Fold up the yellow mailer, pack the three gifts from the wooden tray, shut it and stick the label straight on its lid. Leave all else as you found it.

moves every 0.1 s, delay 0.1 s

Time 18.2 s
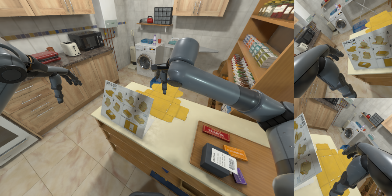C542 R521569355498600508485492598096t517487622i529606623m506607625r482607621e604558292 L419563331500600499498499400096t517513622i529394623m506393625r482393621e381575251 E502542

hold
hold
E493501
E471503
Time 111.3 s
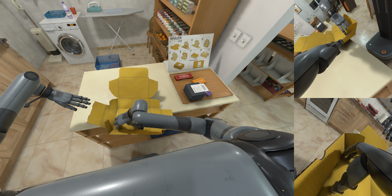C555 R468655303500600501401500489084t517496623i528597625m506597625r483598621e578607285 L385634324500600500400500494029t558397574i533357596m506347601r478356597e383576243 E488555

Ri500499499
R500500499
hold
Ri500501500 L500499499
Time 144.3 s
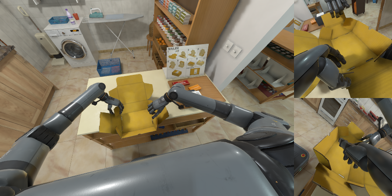C555 R521654328500600500403500477000t567595579i527573601m506575607r485570602e610586281 L444667333500593464402492480041t517482623i526425624m506424624r485423621e406591267 E488555

hold
hold
hold
hold
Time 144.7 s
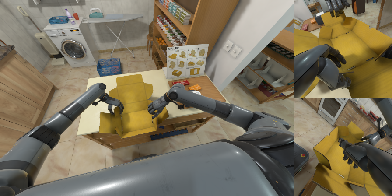C555 R521654328500600500403500477000t567595579i527573601m506575607r485570602e610586281 L444667333499593464402492480041t517482623i526425624m506424624r485423621e407592267 E488555

L501500500t500495500i500504500m500504500r500505500
L502500500500500499500
L503500500i500504500m500504500r500505500
L503500501500499499500t500496500i500504500m500504500r500505500
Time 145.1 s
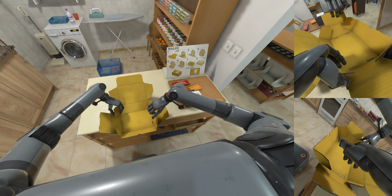C555 R521654328500600500403500477000t567595579i527573601m506575607r485570602e610586281 L445667333500593464402492480034t517478623i526428624m506427624r485428621e407592266 E488555

L503500501i500504500m500504500r500505500
L503500500t500497500i500504500m500504500r500506500
L503500500501500499500t500496500i500504500m500504500r500506500
L503500501i500504500m500504500r500506500
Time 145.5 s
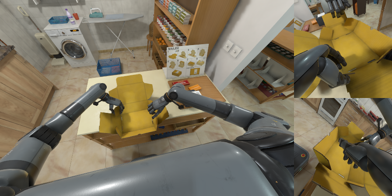C555 R521654328500600500403500477000t567595579i527573601m506575607r485570602e610586281 L446667333501593464403493479026t517475623i525433624m506432624r486434621e407592267 E488555

L502500501t500496500i500504500m500504500r501506500
L503500500500500499500t500496500i500504500m500504500r501506500
L503500500t500496500i500504500m500504500r501506500
L502500500t500495500i500504500m500504500r501506500
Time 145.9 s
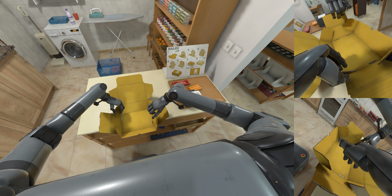C555 R521654328500600500403500477000t567595579i527573601m506575607r485570602e610586281 L447667333503594465402495479017t517471624i525438625m506437624r486442621e408592267 E488555

Lt500495500i500505500m500504500r501506500
L501500500t499500500i500505500m500504500r500501499
Lt500501500i500505500m500504500
Li500505500m500504500
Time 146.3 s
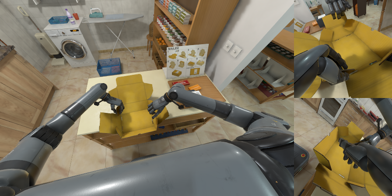C555 R521654328500600500403500477000t567595579i527573601m506575607r485570602e610586281 L448667334503594465402495479009t517468624i524443625m506442624r487445621e408592267 E488555

Li500505500m500504500
L500500500501499500500m500504500
L500500498504499500500t500490497i500504498m500501499
L501501495507499499500t502475491i499511494m500504497r500502499
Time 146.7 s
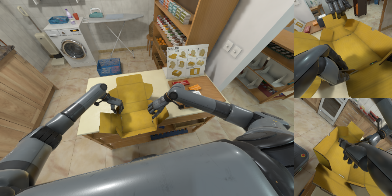C555 R521654328500600500403500477000t567595579i527573601m506575607r485570602e610586281 L448667333503594466403495478005t517469624i524449625m506447624r487445621e408593266 E488555

L502502491511500499500t504465484i499517491m500508495r500504498
L502503489514500500500t505466483i498519490m500510495r500505498
L502504487516499502500t505468484
L502506487517499503500i498520489
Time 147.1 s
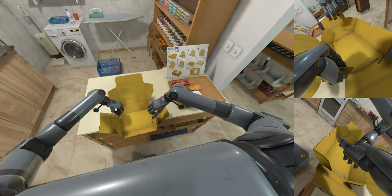C555 R521654328500600500403500477000t567595579i527573601m506575607r485570602e610586281 L449668331503599484403499477000t516462622i524450624m506447623r487446620e402595257 E488555

L502508487517500503500e486502468
L502509488516500503500
L502510489516500504500
L501512489516500504500
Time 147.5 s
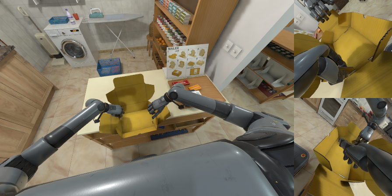C555 R521654328500600500403500477000t567595579i527573601m506575607r485570602e610586281 L450670327498600510403500477000t516462622i524450624m506448623r487446620e396596243 E488555

L501513490515500503500
L501513492512500503500
L500512495508500502500
L499511497504499501500
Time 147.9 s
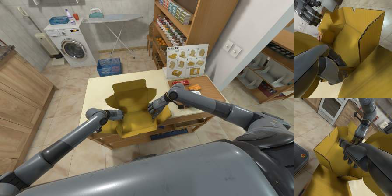C555 R521654328500600500403500477000t567595579i527573601m506575607r485570602e610586282 L451673324493595531403500477000t516462622i524450624m506448623r487447620e395598231 E488555

L498509499
hold
hold
R498513511500499500500
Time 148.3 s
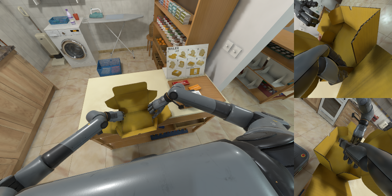C555 R521654328500600500403500477000t567595579i527573601m506575607r485570602e609586282 L451674323492594534403500477000t516462622i524450624m506448623r487447620e396599229 E488555

R497525520
R497525517500499500500
R498518509
R499513503
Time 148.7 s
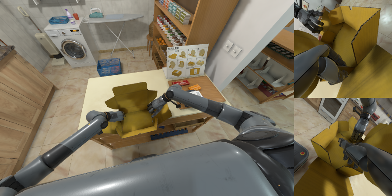C555 R520662334500600500403500475000t567595579i527573601m506575607r485570602e605590284 L451674323492594534403501477000t516462622i524450624m506448623r487447620e396599228 E488555

R499509502 Lt507468484i498521489m500508497
R499508502
R499508501
R499505501
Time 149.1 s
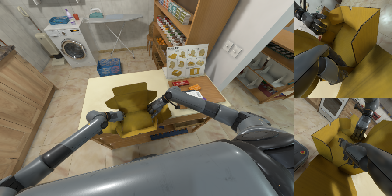C555 R520666334500600500403500475000t567595579i527573601m506575607r485570601e603592285 L451674323492594534403500477000t517462622i524450624m506448623r487447620e396599229 E488555

hold
hold
Rm500501500 L497505501t503483494i499511495m500504498r500502499
Rr500501502 L497504501t499500500i500501500m500501500r500500501
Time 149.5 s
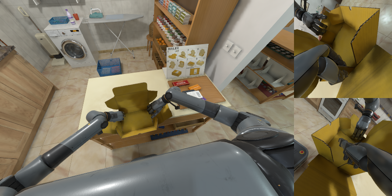C555 R520667335499600501403500475000t567595579i527573601m506575607r485570601e602592285 L451674324492594534403500477000t517462622i524450624m506448623r487447620e396599229 E488555

Rr500502502 L497503500498499500500t500501500i500499500m500499500r500499500
L497502500t500501500i500498500m500498500r500498500
L497499500498499500500t501501500i500498500m500498500r500498499
Rr500502502 L498494500t501502500i500497500m500497500r500497500
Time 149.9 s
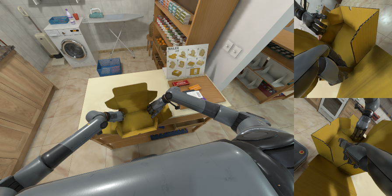C555 R520666334499600501403499475000t567595579i527573601m506576607r485570601e603592284 L451674323492594533403500476002t516465623i524447624m506446623r487444620e396598228 E488555

L499484500499499500500t500508500i501486500m500490500r499494500
Rm500499500 L499475500t500513500i502483500m500484500r499485500
L499470498t500515501i502482500m500484501r499488500
L500469495498500499500t500509501m500489501r499488501
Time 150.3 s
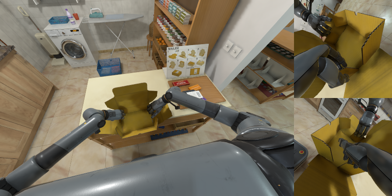C555 R520666335499600501403500475000t567595579i527573601m506576607r485570601e603592284 L450666322492595532403500475026t517475623i525433624m506433624r486433620e394596227 E488555

Rr500502503 L501476486496500499500
L502484477494500499500t500501500
L504491469493500498500r500499500
L504494466492500498500
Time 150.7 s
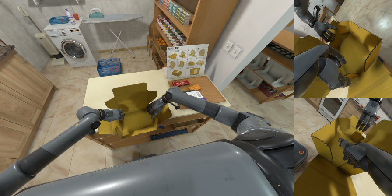C555 R520666335499600501403499475000t567595579i527573601m506575607r485570602e603592284 L451656314493596526403500475040t517481624i526425624m506425625r485425621e389591224 E488555

L504496464491500498500
L504497466491500498500
L503498480
Rr500502502 L501500494498500499500
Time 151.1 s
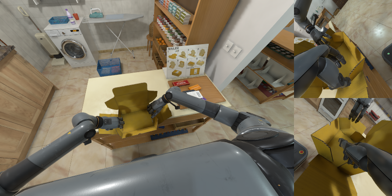C555 R520666335499600501403499475000t567595579i527573601m506575607r485570602e603592284 L453654299496599514403500475040t517481624i526425624m506425625r485425621e386585216 E488555

hold
L499501502499500500500
hold
L500501501
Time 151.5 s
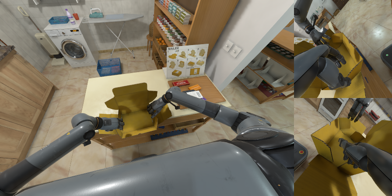C555 R520666335499600501403499475000t567595579i527573601m506575607r485570602e603592284 L453654298497599513403500475040t517481624i526425624m506425625r485425621e386584216 E488555

L502508501
L503516501501499500500
Rr500502501 L503519500
L502518500501500501500
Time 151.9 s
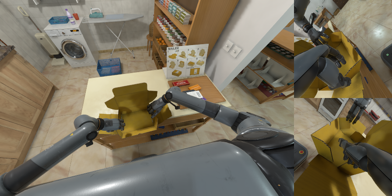C555 R520666335499600501403499475000t567595579i527573601m506575607r485570602e603592284 L454659298496599514403500474040t517481624i526425624m506425625r485425621e387586216 E488555

L502516501
Rr500501502 L501514501
L501509501
hold
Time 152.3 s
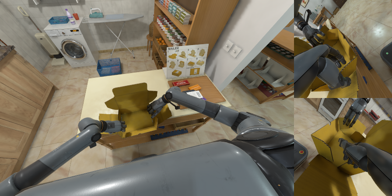C555 R520666334499600501403499475000t567595579i527573601m506575607r485571601e603592284 L455665298496599514403500474040t517481624i526425624m506425625r485425621e389590216 E488555

hold
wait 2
L501500501t500497500i500502500m500503500r500503500
Lt500495500i500504500m500505500r500505500
L502500501t500495500i500504500m500505500r500505500
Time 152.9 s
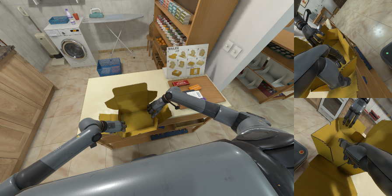C555 R520666335499600501403499475000t567595579i527573601m506575607r485570601e603592284 L455666298496599514403500474037t517480624i526426624m506427625r485426621e390590216 E488555

Lt500495500i500504500m500505500r500505500
L502500501t500496500i500504500m500505500r500505500
L502500502t500496500i500504500m500505500r500505500
Lt500496500i500504500m500505500r500505500
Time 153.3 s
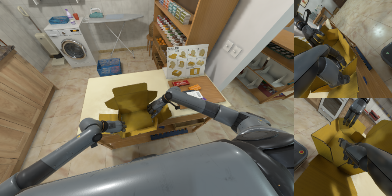C555 R520666335499600501403499475000t567595579i527573601m506575607r485570601e603592284 L456666298496599514403500474025t517474624i525431624m506433625r486433621e390591216 E488555

L501501501t500496500i500504500m500505500r500505500
L502501501t500496500i500504500m500505500r500505500
L502500501t500495500i500504500m500505500r500505500
L502500501t500495500i500504500m500505500r500505500
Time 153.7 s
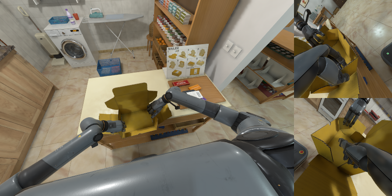C555 R520666335499600501403499475000t567595579i527573601m506575607r485570601e603592284 L457666299496599514403500474015t517470624i525436624m506439625r486439621e390591216 E488555

Lt500495500i500504500m500505500r500505500
Lt500495500i500504500m500505500r500505500
Lt500494500i500505500m500505500r500505500
Lt500494500i500505500m500504500r500504500
